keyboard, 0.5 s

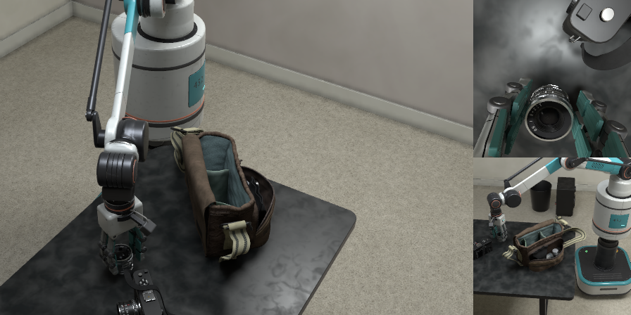R -198 1155 1090, 0 100 1, -78 0 -63, 56. Camera 1204, 3 62 78, 100 -5 0

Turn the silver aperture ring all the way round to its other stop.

> a2 r6 s2 e10 x15
